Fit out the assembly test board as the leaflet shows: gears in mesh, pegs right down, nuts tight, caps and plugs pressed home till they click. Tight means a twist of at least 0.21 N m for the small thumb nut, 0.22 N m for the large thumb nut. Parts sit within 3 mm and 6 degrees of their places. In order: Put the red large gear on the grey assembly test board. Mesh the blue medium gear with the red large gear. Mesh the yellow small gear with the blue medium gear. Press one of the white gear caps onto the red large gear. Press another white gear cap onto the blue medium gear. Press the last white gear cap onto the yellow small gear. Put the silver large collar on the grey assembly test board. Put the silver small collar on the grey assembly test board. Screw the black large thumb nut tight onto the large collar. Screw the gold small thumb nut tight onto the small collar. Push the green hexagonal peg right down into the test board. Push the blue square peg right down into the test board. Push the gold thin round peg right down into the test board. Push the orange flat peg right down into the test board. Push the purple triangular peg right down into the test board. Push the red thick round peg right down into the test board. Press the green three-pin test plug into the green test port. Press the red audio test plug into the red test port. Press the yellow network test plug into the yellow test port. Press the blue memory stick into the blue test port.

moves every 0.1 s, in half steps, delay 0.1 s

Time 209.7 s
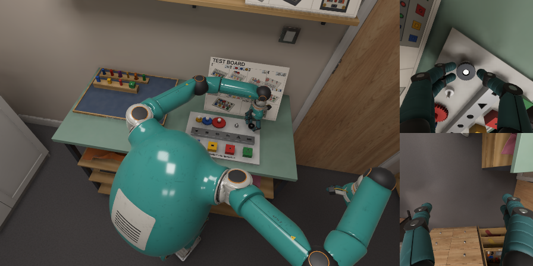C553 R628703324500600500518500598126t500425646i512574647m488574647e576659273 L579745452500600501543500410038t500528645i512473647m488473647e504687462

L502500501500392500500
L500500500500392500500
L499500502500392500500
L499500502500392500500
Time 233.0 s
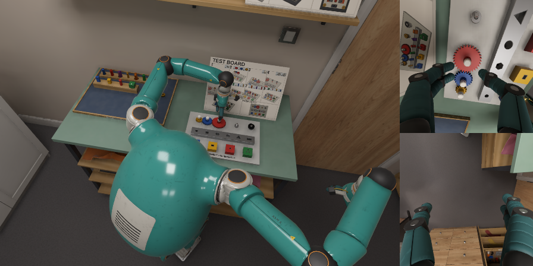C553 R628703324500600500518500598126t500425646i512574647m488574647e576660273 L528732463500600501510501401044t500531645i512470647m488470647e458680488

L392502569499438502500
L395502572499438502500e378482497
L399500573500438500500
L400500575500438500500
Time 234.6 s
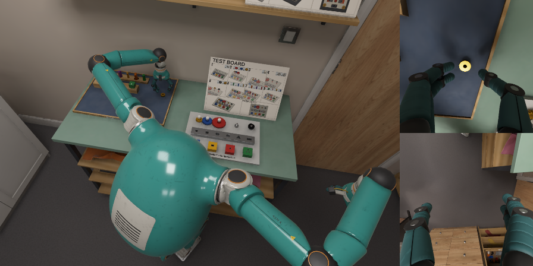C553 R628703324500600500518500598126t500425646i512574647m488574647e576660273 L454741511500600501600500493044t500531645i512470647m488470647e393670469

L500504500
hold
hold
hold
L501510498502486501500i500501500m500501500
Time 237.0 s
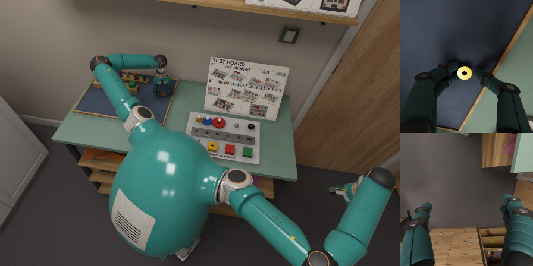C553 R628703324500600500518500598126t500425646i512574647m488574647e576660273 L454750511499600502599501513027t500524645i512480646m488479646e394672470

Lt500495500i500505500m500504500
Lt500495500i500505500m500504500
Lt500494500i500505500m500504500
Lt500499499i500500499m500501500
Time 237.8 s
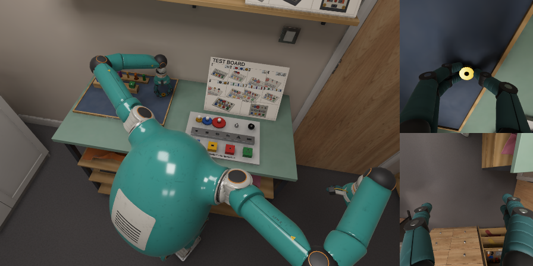C553 R628703324500600500518500598126t500425646i512574647m488574647e576660273 L454750511499600502599500513018t500520645i512485646m488485646e394672470

Lt500476489i500519492
hold
hold
L498486499500498500500
L502466496500496500500
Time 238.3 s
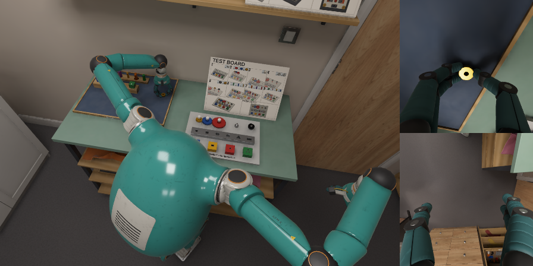C553 R628703324500600500518500598126t500425646i512574647m488574647e576660273 L454750511499600502599501513017t500519645i512485646m488485646e394672470

L523442492500486500500
L545430484500472500500
L568442471500456500500e533496523
L585458457500444500500e548500533
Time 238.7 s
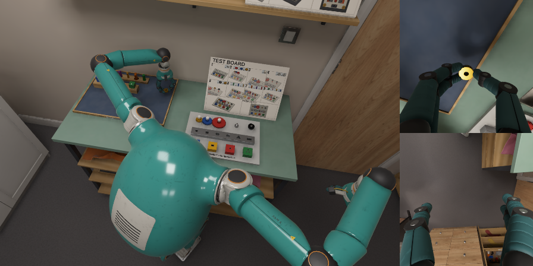C553 R628703324500600500518500598126t500425646i512574647m488574647e576660273 L460737508499600502596500529017t500519645i512485646m488485646e395671471

L592472448500438500500e552512538
L590486444498438499500e561512538
L590492440498436499500
L586496435500436500500
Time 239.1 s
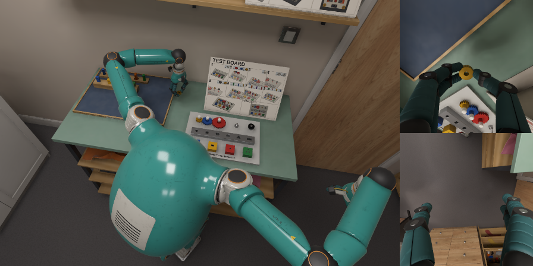C553 R628703324500600500518500598126t500425646i512574647m488574647e576659273 L481732496499600501572500569017t500519645i512485646m488485646e407672478

L584498434501436498500
L585500432501436498500
L585500432498436499500
L587500431498436499500
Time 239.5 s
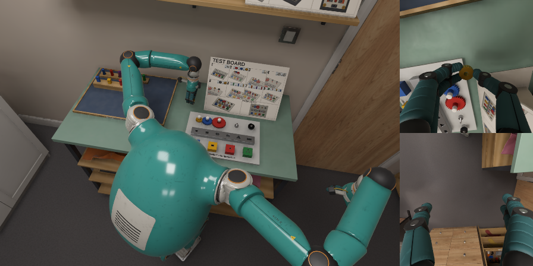C553 R628703324500600500518500598126t500425646i512574647m488574647e576659273 L500731482499600502532499595017t500519645i512485646m488485646e423675485

L587500436500438500500e598498512
L588500439501436498500e601496503
L592500443499436497500e602500496
L595500447499436497500e604502488
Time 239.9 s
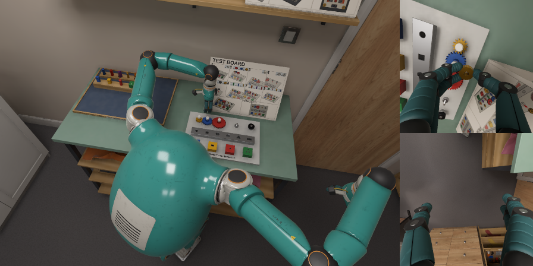C553 R628703324500600500518500598126t500425646i512574647m488574647e576659273 L520731468500600501484499599017t500519645i512485646m488485646e445675488

L598502453498436499500e605496480
L601506461499438497500e601500473
L602512471501440498500t500477490m500519492e598506467
L600516479500446500500
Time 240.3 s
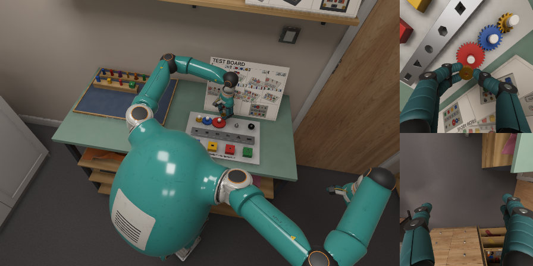C553 R628703324500600500518500598126t500425646i512574647m488574647e576659273 L542733458500600501440500580017t500519645i512485646m488485646e469675484

L584524489499464497500
L559530496501482498500
L531526501
L512518500
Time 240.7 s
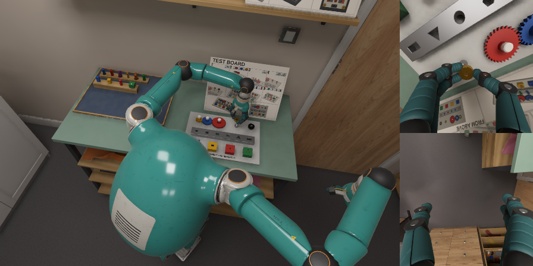C553 R628703324500600500518500598126t500425646i512574647m488574647e576659273 L558738456500600501423499564017t500519645i512485646m488485646e486678476

L502510501
L499504502
hold
hold
hold
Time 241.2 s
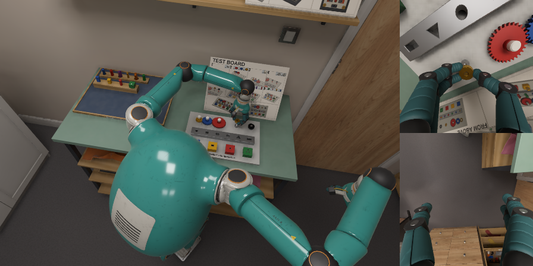C553 R628703324500600500518500598126t500425646i512574647m488574647e576659273 L559740456500600501423500564017t500519645i512485646m488485646e487680476

L501504498
L502508496
L504510497498500499500
L503510499
L501510498
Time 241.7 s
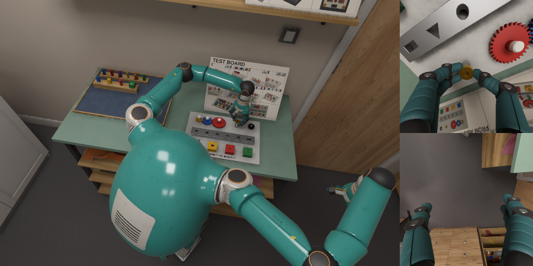C553 R628703324500600500518500598126t500425646i512574647m488574647e576659273 L560742456501600500423500564017t500519645i512485646m488485646e487681476

L500510500
L500514500
L500518500
L500512500
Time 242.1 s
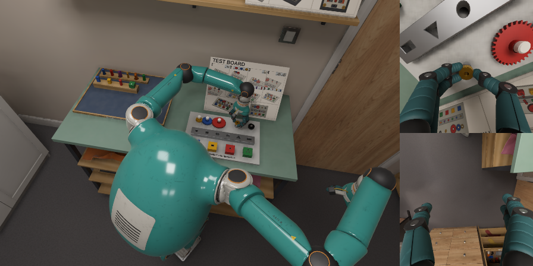C553 R628703324500600500518500598126t500425646i512574647m488574647e576659273 L560744456501600500424501564017t500519645i512485646m488485646e487682476

hold
hold
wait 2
L500500500500522500500i500520491m500520491
L498500499502550501500
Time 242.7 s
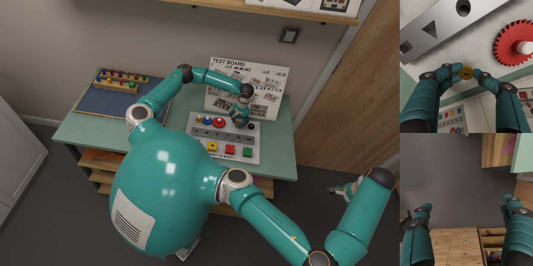C553 R628703324500600500518500598126t500425646i512574647m488574647e576659273 L560745456501600500424501564017t500519645i512485646m488485646e488683476

L497502501502576501500
L497502501500594500500
L497500501500602500500
L497500501500604500500
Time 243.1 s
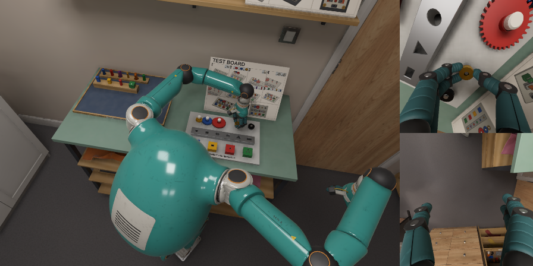C553 R628703324500600500518500598126t500425646i512574647m488574647e576659273 L560745456501600500467500594017t500520645i512486646m488485646e487684476

L497502501500604500500
L497502501501604498500
L497500501503604499500
L499502502502604501500
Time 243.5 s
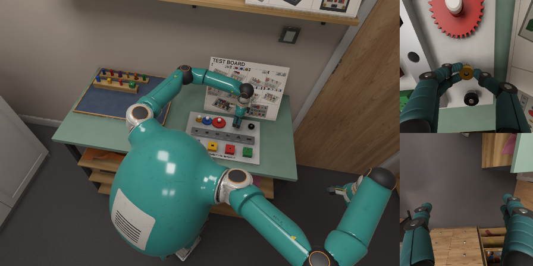C553 R628703324500600500518500598126t500425646i512574647m488574647e576659273 L560745456501600500544500590017t500520645i512486646m488485646e487685476

L499502502500602500500
L499500502500604500500
L499500502501604498500
L499502502501604498500
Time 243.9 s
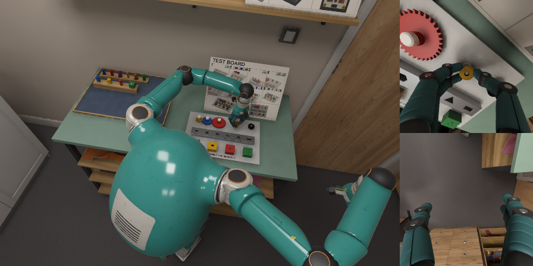C553 R628703324500600500518500598126t500425646i512574647m488574647e576659273 L560745456500600500595500531017t500520645i512486646m488486646e488685476

L499502502500604500500
L499500502500604500500
L499502502500602500500
L499502502501604498500
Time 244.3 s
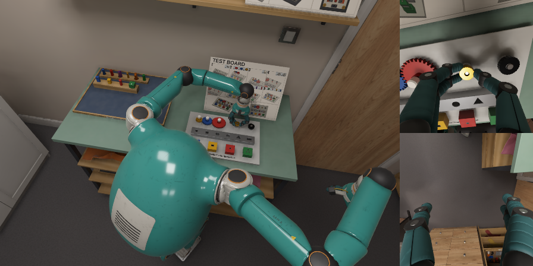C553 R628703324500600500518500598126t500425646i512574647m488574647e576659273 L560745456500600500589500455017t500520645i512486646m488486646e487686476

L499500502501606498500
L499500502500604500500e499494502
L500502500500604500500
L500500500500604500500
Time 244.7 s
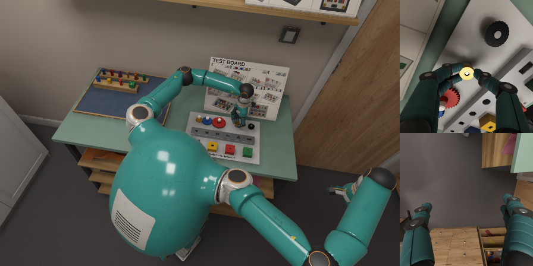C553 R628703324500600500518500598126t500425646i512574647m488574647e576659273 L560745456501600500529500404017t500520645i512486646m488486645e488686476

L500500500501604498500
L500502500501604498500
L500502500500604500500
L500500500500602500500
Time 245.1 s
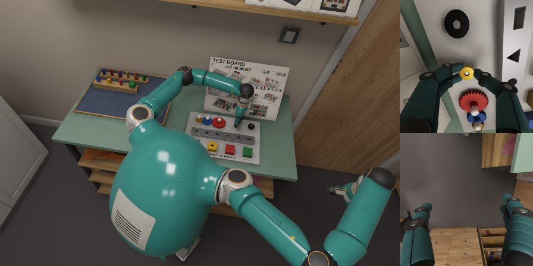C553 R628703324500600500518500598126t500425646i512574647m488574647e576660273 L560745456501600501452501412017t500520645i512486646m488486645e488687476

L498500499500604500500
L498502499500604500500
L498502499500604500500
L498500499500598500500
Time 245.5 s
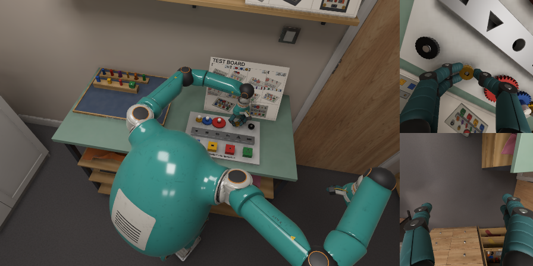C553 R628703324500600500518500598126t500425646i512574647m488574647e576660273 L560745456501600500404501471017t500520645i512486646m488486646e488687476

L497500501500560500500
L497500501500522500500
hold
hold
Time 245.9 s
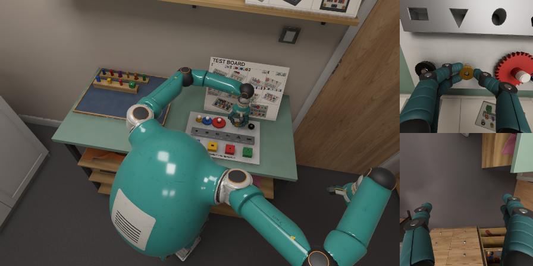C553 R628703324500600500518500598126t500425646i512574647m488574647e576660273 L560745456501600500402501518017t500520645i512486646m488486646e488688476

Lt500481492i500514494m500515493
L497502501500496500500t500493498i500505498m500505498
L497500501502492501500t500501500i500499500m500499500
L497500501502484501500t500502500i500499500m500499500
L497500501500468500500t500504500i500498500m500498500
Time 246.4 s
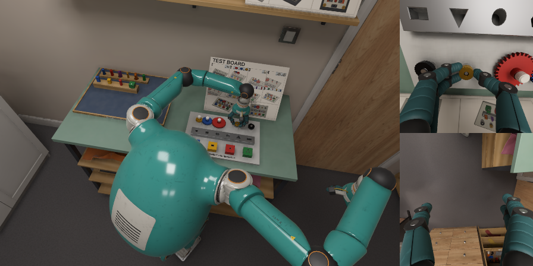C553 R628703324500600500518500598126t500425646i512574647m488574647e576660273 L560745456501600500401501516020t500520645i512484646m488484646e488688476

L496500503500448500500t500504500i500498500m500498500e497492501
L496498503500422500500t500502500i500498500
L498498504500402500500t500499500m500500499
L498500504500392500500i500500499
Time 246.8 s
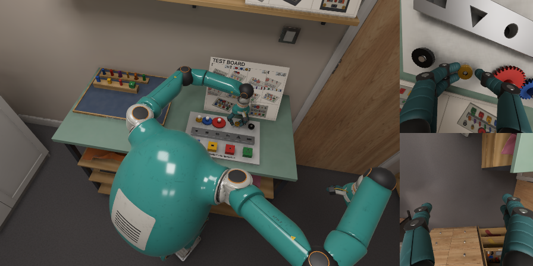C553 R628703324500600500518500598126t500425646i512574647m488574647e576659273 L559745456501600501403501478027t500525645i512480647m488480646e487686476

L499498502500390500500t500499500i500501499
L497498501500392500500
L498500499500392500500
L498500499500394500500i500502499
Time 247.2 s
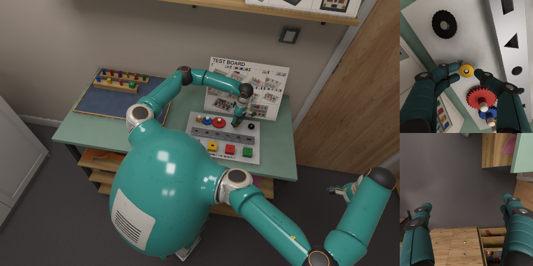C553 R628703324500600500518500598126t500425646i512574647m488574647e576659273 L559745456500600501451501413026t500523645i512480646m488481645e487686477

L500500500500394500500i500498500m500498501
L500500500500392500500
L500500500500392500500e500492500
L500500500500392500500m500499500
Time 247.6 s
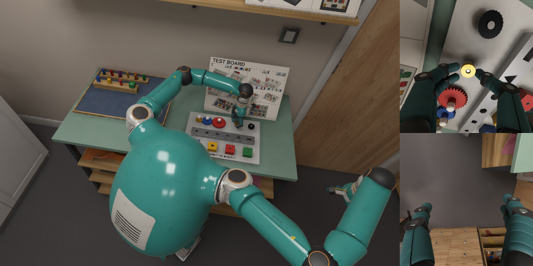C553 R628703324500600500518500598126t500425646i512574647m488574647e576659273 L559745456500600501530501404028t500524646i512480646m488479646e487686477

L500500500500392500500
L499500502500392500500
L499500502500392500500
L499500502500390500500t500497499
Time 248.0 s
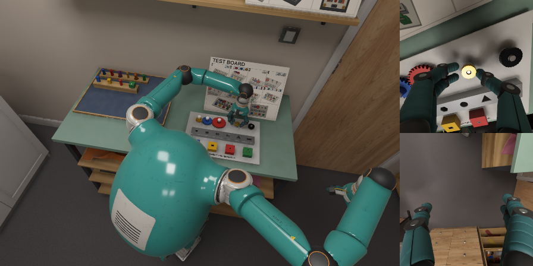C553 R628703324500600500518500598126t500425646i512574647m488574647e576659273 L559745456500600501590500457030t500526646i512479646m488479646e487685477

L499500502500392500500t500496499
L497500501500392500500
L498500499499392502500t500496499
L499500497499392502500t500496499
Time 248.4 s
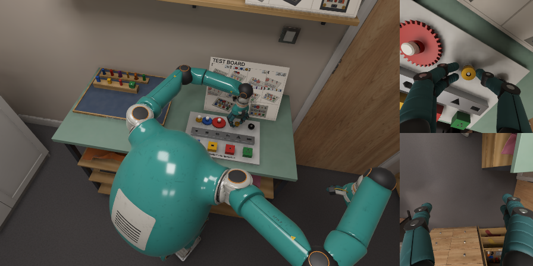C553 R628703324500600500518500598126t500425646i512574647m488574647e576659273 L559745456501600501593499538030t500525646i512479646m488478646e487685477

L501500498500392500500t500496499e504488497
L501500498500392500500t500496499
L500500500500392500500
L500500500500392500500
